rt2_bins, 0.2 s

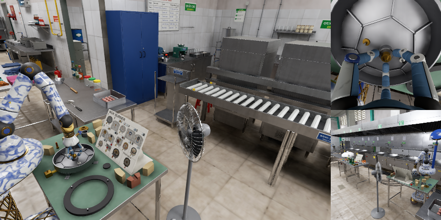R 285 -205 67, 0 -1 -100, -34 -94 1, 36, tips 0 -26 146, 23 13 147, -23 13 147. Base. Camera -374 -1114 880, 83 35 -44, 40 -92 3

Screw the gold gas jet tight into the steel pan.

0 128 127 128 128 128 212 190 128 128 128 128 128 128 128 128 128 128 128 128
